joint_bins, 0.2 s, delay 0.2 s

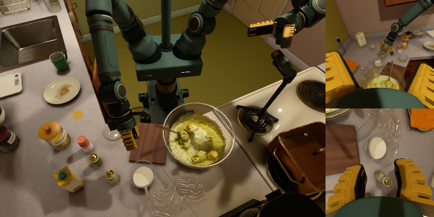R joints -13 30 -21 102 17 20 70, 645 -205 209, 51 20 -84, 86 -10 50, 46. L joints 26 2 6 104 66 81 50, 490 230 488, 35 -93 -12, -90 -31 -30, 87. Torso joints 190. Camera 941 -129 836, -56 6 -83, 12 99 -1

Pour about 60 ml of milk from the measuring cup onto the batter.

123 144 120 119 119 131 127 129 128 128 128 128 128 128 128 254 128
